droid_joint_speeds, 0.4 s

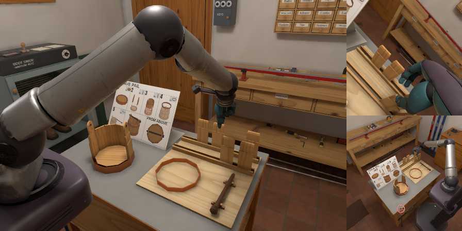R joints 42 60 31 70 1 27 -48, 689 -188 221, 0 1 -100, 96 29 0, 25, tips 15 27 124, 24 67 125, 6 67 125, -10 41 66, -22 39 59. Torso joints 842. Base. Camera -78 -475 669, 74 49 -46, 54 -84 -3

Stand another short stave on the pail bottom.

[-0.13, 0.09, -0.25, -0.04, 0.04, -0.21, 0.31, 0.74, 0.000, 0.000, 0.000, 0.000, 0.000, 0.000, 0.000, 0.000, 0.000, 0.000, 0.000, 0.000, 0.000, 0.000, 0.000, 0.000, 0.000, 0.000, 0.000]
